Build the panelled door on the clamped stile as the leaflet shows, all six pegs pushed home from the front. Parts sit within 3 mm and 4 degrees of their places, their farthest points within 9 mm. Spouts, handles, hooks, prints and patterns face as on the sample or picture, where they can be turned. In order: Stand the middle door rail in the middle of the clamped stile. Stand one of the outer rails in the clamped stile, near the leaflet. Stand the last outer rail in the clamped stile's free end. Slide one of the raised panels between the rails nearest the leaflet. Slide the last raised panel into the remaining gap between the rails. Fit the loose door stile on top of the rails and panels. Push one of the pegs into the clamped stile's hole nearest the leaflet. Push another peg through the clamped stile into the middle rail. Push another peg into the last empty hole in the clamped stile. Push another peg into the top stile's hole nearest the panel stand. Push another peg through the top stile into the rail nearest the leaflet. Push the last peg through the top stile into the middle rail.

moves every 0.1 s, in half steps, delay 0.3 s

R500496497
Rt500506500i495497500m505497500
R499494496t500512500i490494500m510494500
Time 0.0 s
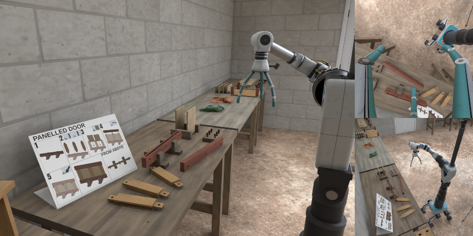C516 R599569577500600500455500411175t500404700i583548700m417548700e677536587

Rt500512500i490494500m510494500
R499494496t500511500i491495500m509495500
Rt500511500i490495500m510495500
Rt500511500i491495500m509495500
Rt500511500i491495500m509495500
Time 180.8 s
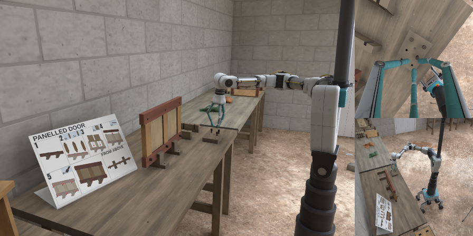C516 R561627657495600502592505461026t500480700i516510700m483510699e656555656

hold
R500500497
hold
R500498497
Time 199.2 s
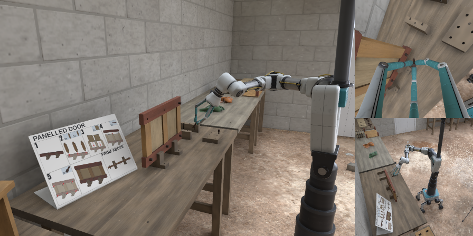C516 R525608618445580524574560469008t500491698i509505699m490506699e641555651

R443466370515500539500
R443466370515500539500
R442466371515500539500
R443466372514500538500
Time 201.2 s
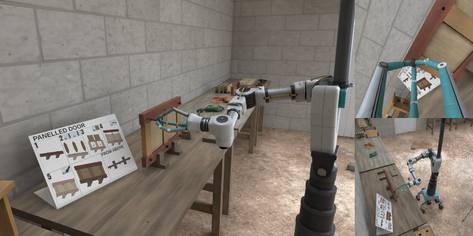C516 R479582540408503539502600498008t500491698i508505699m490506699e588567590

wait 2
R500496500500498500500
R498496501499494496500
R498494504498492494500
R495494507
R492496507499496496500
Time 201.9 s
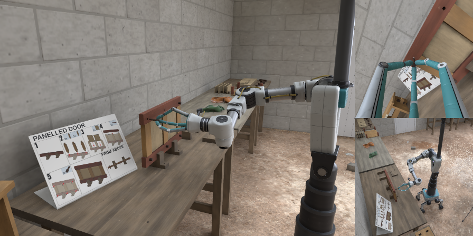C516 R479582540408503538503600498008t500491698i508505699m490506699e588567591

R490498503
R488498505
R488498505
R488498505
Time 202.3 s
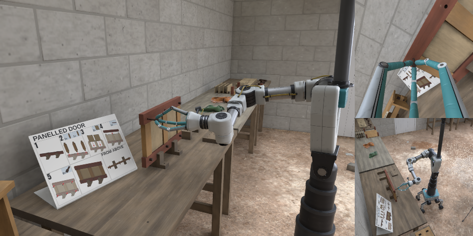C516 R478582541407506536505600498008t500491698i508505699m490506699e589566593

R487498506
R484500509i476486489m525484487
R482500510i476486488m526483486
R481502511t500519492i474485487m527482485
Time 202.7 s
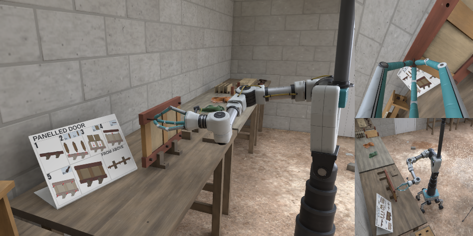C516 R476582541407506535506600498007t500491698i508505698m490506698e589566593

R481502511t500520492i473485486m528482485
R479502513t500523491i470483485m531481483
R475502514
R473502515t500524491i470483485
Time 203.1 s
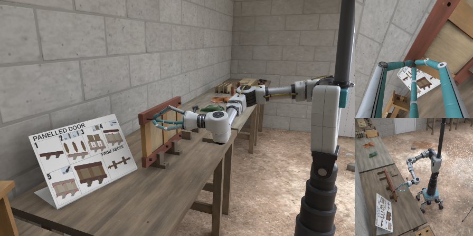C516 R475582542406506535506600498007t500491698i508505698m491506698e589566593

R472502514m531480483
R472502514
R472502514
R473502515
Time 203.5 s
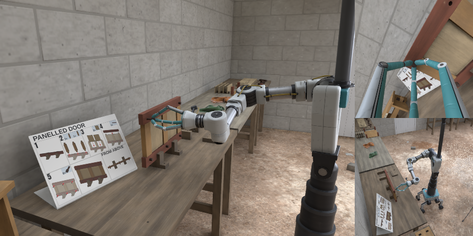C516 R473582543406506535506600498007t500491698i508504698m491506697e589566593

R473502515
R472502516t500525489i469482484m531482485
R471502515e498492494
R472502516
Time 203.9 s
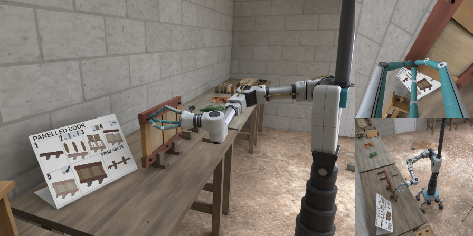C516 R471582544406506535506600498007t500491698i508504698m491506697e589566593

R472502516
R473502518
R473502518500504500500
R476502518
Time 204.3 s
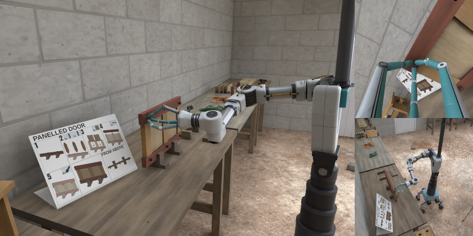C516 R469582544406506535506600498007t500491698i508505698m491506698e588565592

R476502518
hold
hold
hold
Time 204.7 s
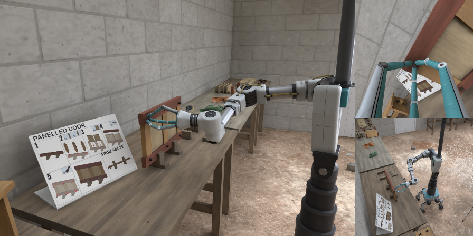C516 R468582545407506535506600498007t500492697i508505698m491507698e588565591

R484500512
R492498507t500518493i476486489m524485489
R498498501500500500500t500506498i492495497m508495497
R503496497t500499500i500500501m500500501
R503496497t500499500i501500500m499501500
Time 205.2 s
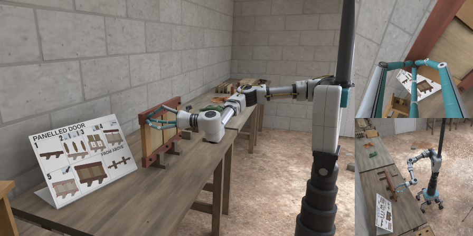C516 R468582545407506535506600497007t500492697i508505698m491507698e588565591

R505496496m501500500
R515496493i500500499m500500499
R531498490500500500500t500496500i503502500m497501500
R551502501498500494500
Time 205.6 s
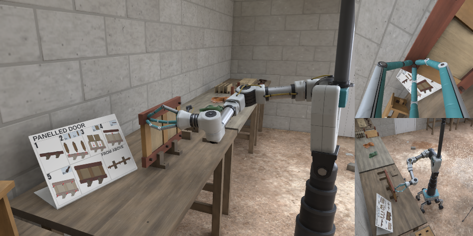C516 R468582545407507535506600497011t500489698i510506698m489508699e588565592

R567508519495500488500m497501500
R577514553493502480500t500497501i503501501e531492582
R578520581489502472500t500497501i503501501m498500500
R579524601488502468500t500496501i503501501m498500501
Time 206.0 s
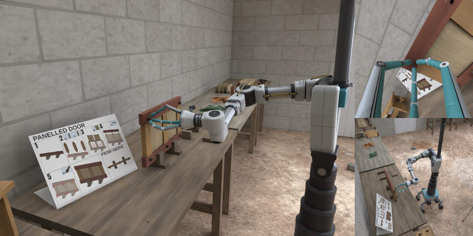C516 R474583545407509535509600496018t500486698i513508698m486509699e590565596

R578526609486502465500
R580526611486500465500
R578526612486500465500i501501500
R578528612487500464500
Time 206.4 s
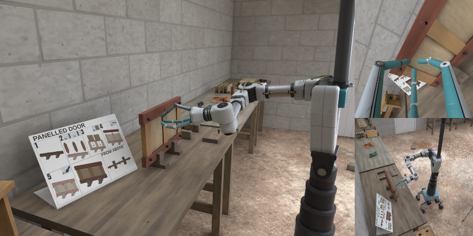C516 R486587557409524535522597491024t500482699i516509699m484510699e595564608

R578528612487502464500
R577528611487502464500e591474590
R577528611487502464500
R575528612486502462500
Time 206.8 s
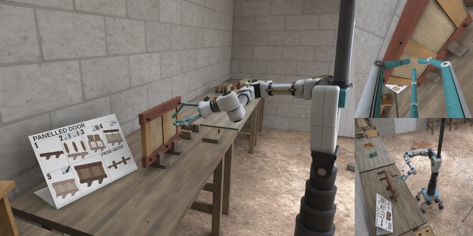C516 R501594578417547531543589482026t500481699i517510699m483510700e611562630

R575530612486502462500
R575528612486500462500
R575530612487500464500
R575528612486500465500
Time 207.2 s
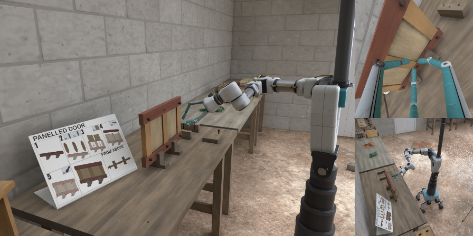C516 R512600594427562528558578476026t500481699i517510699m483510700e623558640

R574530613486502465500
R574530613487502464500
R574530613486502462500
R573530612486500462500
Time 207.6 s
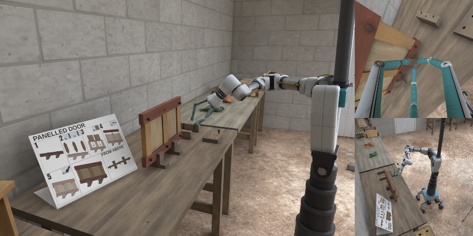C516 R526606612441578523572563470026t500481699i517510699m483510700e639555650

R573530612487500464500
R573530612487500464500e549486514
R574532613487502464500e540488510
R574532613487502464500e526490506
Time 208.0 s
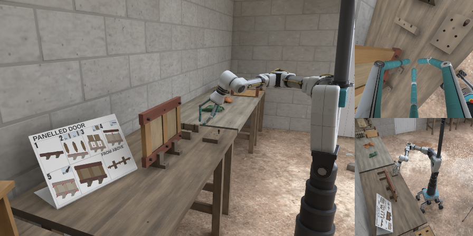C516 R539612631459590516583544465026t500481699i517510699m483510700e652552655

R573532612486502465500e517496504
R571532610486502465500e507500502
R567534606487500466500e497504500
R557540588491500471500e490508498
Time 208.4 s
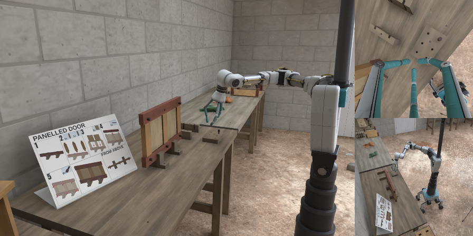C516 R552618649478597509589524462026t500481699i517510699m483510700e659550657

R545546567493500477500
R530546540
R514538519
R507524505500500497500
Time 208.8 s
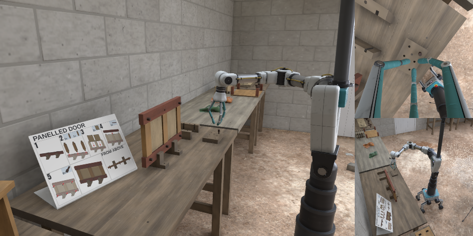C516 R565626667497600501592503461026t500481699i517510699m483510700e659550657

hold
hold
R500498497
hold
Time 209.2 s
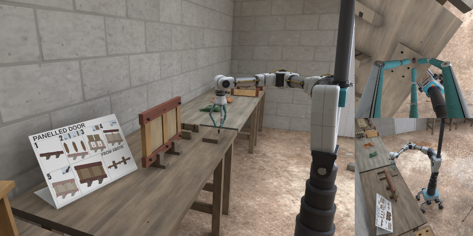C516 R567631669500600500592500461026t500481699i517510699m483510700e658552656

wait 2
R500508497
R500520497
R502530499
R502530499
hold
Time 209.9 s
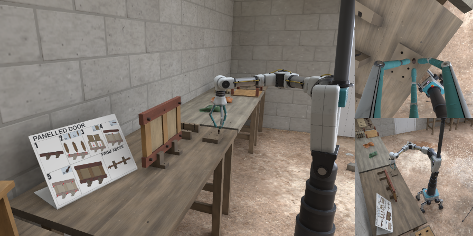C516 R567632669500600500592500461026t500481699i517510699m483510700e658553656

R502508496
hold
Rt500501501i498499500m502498500
R500498497t500507501i496498500m504497500
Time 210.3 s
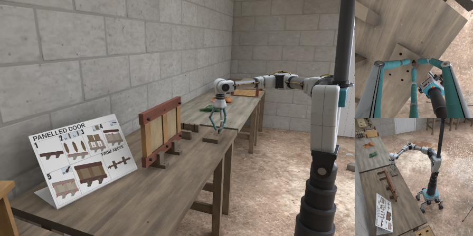C516 R567637669500600500592500461026t500481699i517510699m483510700e658555656

Rt500504500i496498500m504498500
Rt500506500i496498500m505498500
Ri496497500m504498500
Rt500501500i499499500m502499500
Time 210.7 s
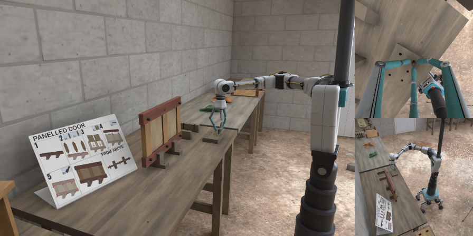C516 R567637669500600500592500461021t500483700i515509699m485508700e658555656

Rt500507497i491494496m509494496
Rt500515494i482490492m518490492
Rt500517493i479488490m521488490
Rt500519492i476486488m524486488
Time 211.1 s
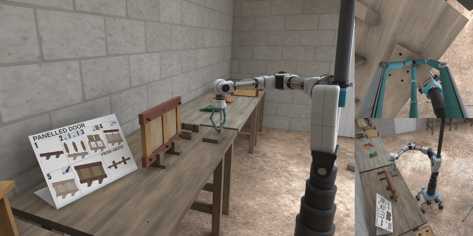C516 R567637669500600500592500461012t500488700i511507700m489506700e658555656

Rt500520492i474484487m526485487
Rt500521491i472482486m528484486
Rt500522491i471482485m529483485
hold
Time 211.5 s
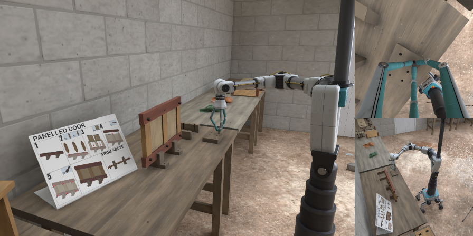C516 R567637669500600500592500461008t500491698i509506698m491505698e658555656

hold
R500484497
R500468497
R499446493501500502500
R495430485504500505500
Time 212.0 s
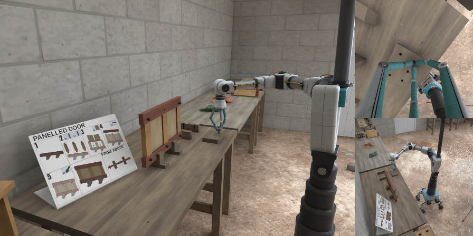C516 R567637669500600500592500461007t500491698i509506698m492505698e658555656

R483428465506500513500e517474504
R467434444510500523500e528478505
R455444420513500534500e532486507
R447450405515500539500
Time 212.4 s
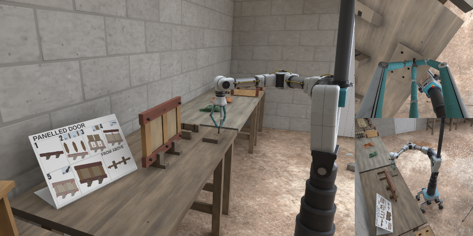C516 R566629668498600501592502461007t500491698i509506698m492505698e659552657

R442452399518500542500
R440454396518500545500
R440454396518500545500
R441456395518500545500
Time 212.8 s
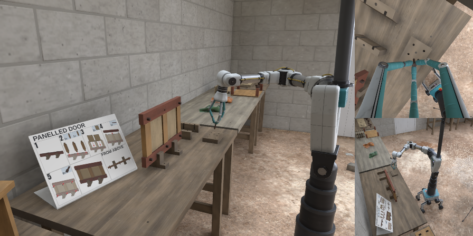C516 R559621659483598508590518461007t500491698i509506698m492505698e663550657

R441456395518498545500t500521491i472481485m529484485
R440458393518498545500
R438458395518498545500
R438458395518500545500i470481484m529484485e453534488
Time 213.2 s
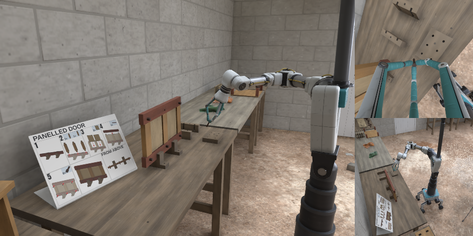C516 R547613644460590518583544465007t500491698i509506698m492505698e663551658

R437460396518500545500t500522491e439536481
R437458396516500547500
R437460396518500545500
R437460396518498545500
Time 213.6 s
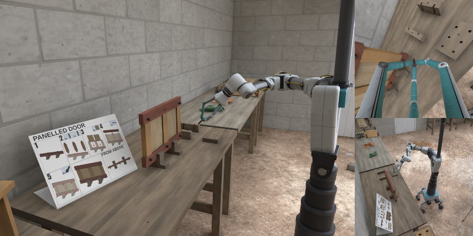C516 R536606628440575527569566471007t500491698i510506698m492505698e657556656

R435460397519498547500
R435462397519500547500
R435460397519500547500
R435462397519500547500
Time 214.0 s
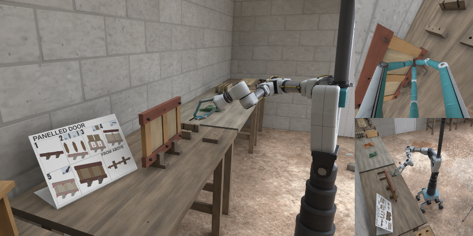C516 R524598612423555533551584478007t500491698i510506698m492505698e644563651

R435462400518500545500
R438464406518500542500e419530430
R439468417516498537500e431520435
R444472435513498531500e445510445
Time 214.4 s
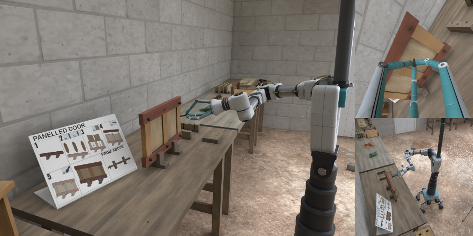C516 R511590595412527538525596489007t500491698i510506698m492505698e624572639

R452478457
R462484477505500512500
R477490491t500521492i470482485
R489494496
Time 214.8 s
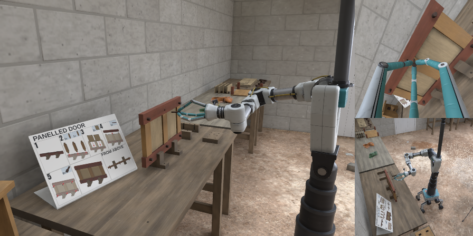C516 R502584584408508540507600497007t500491698i510506698m492505698e615575631

hold
hold
R500498497
Rt500520492i472482485m528484486
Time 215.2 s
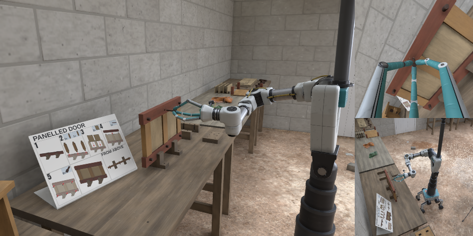C516 R497582581408502540502600499007t500491698i510506698m492505698e612575627

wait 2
R499498498499500498500
R493496498499498496500
R490496501
R487496500
R487498503499500498500
R487498503
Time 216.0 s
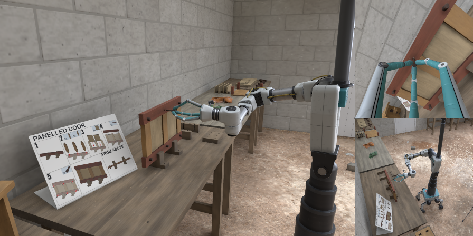C516 R496582581408503540503600499007t500491698i510506698m492505698e612575627

R487498503
R487498503
R484500506i471482485m529484485
R481500509
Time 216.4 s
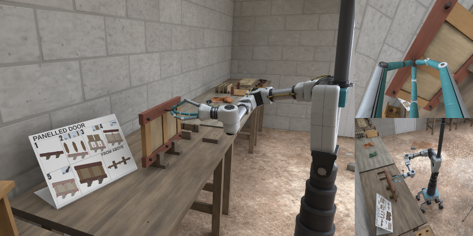C516 R494582582408504539504600498007t500491698i510506698m492505698e612574627

R479500510t500521491i470481484
R479500510
R475502514t500522491i469481484m530483484
R472502514
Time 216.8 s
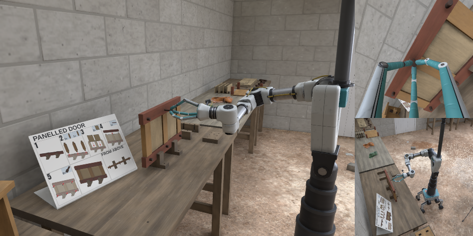C516 R493582582408504539504600498007t500491698i510506698m492505698e611574627

R472502514
R472502514
R474502512
R472502514
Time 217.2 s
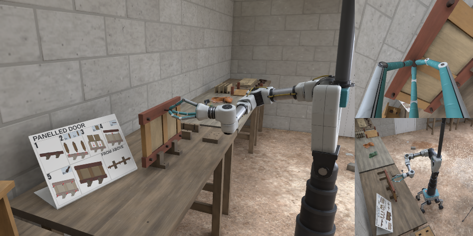C516 R491582583408504539504600498007t500491698i509506698m492505698e611574627

R472500514
R472500514t500525490m531482484
R472500514
R472502514
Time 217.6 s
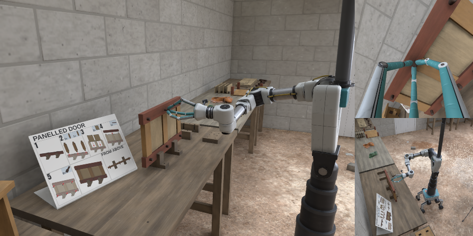C516 R489582584408504539504600498007t500491698i509506698m492505698e611574626

R472502514
R473502515502502499500
R473502515
R473502515
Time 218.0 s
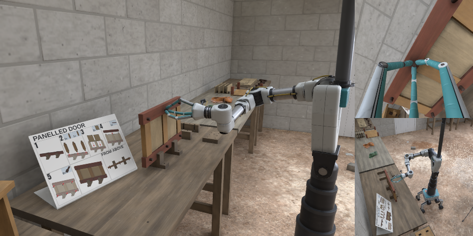C516 R486582585408504539504600498007t500491698i509506698m492505698e610573626

hold
R476502515500502500500
hold
hold
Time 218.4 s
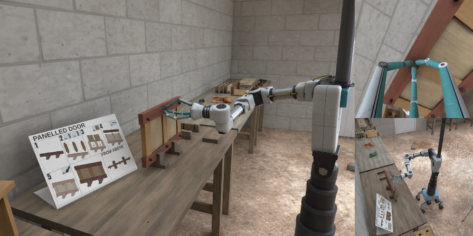C516 R485582586408504539504600499007t500491698i509506698m492505698e610573625

R482502513
R485502510
R490502506
R493500504
R497500503
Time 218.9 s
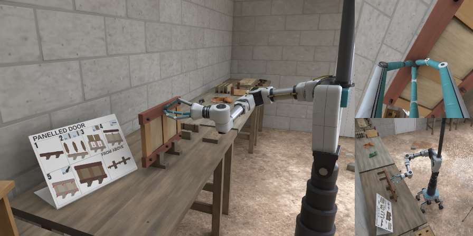C516 R485582586408504539504600498007t500491698i509506698m492505698e609573625

R500500500
R505498496500500500500e504492507
R508498493
R510498494
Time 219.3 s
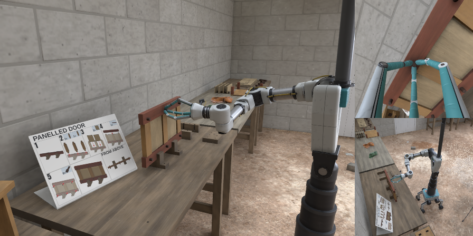C516 R485582585408504539504600498007t500491698i509506698m492505698e610573625

R513498491
hold
hold
hold
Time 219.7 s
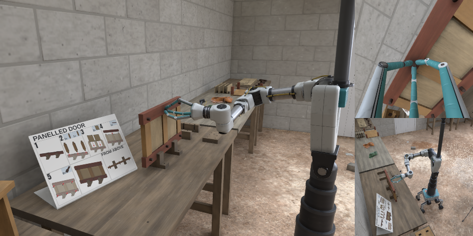C516 R486582585408504539504600498007t500491698i510506698m492505698e610573626

R503496495
hold
hold
R500498497t500512495i483490493m516490493
Rt500499500i500499500m500499500
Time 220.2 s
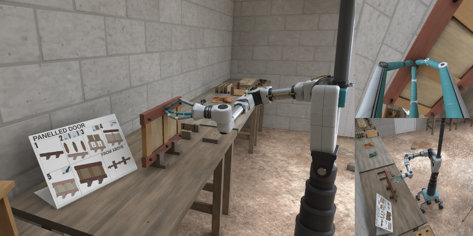C516 R487582585408504539504600498007t500491698i510506698m492505698e610573626

R497498497i501500500m499500500
R500498497
R509498492t500500499
R525498486t500499500i500500499m499500500
R549498477t500491501i506503500m493504500
R570498468t500487501i510506500m489506500
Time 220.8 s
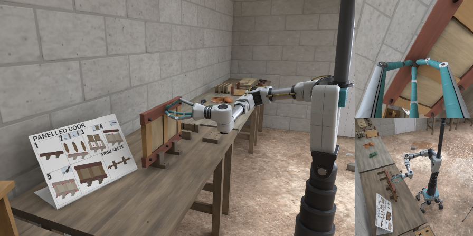C516 R487582585408504539504600498011t500489698i512507699m490506699e610573626

R588498461t500490501i508504501
R597498459m496502501
R594498459e512514508
R586498462e508514503
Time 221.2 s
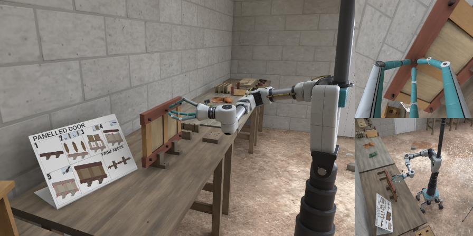C516 R495582581408505539504600498031t500478699i519512699m482511699e612575627

R568498468e504510502
R549498477
R528498486
Rm499500500
